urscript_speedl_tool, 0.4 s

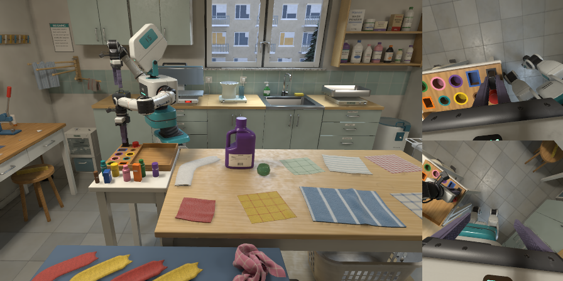R -641 295 1791, 0 100 0, -49 0 87, 128. L -556 611 1541, 0 100 0, 2 0 100, 17. Base. Camera 681, 0 37 93, 100 0 0

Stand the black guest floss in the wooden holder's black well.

speedl(in_tool([0.000, 0.000, 0.000, 0.00, 0.00, 0.00]), a=5) # right
rq_move(0) # right
speedl(in_tool([0.002, -0.006, 0.005, 0.00, 0.00, 0.00]), a=5) # left
rq_move(226) # left
set_base([0.000, 0.000, 0.000])
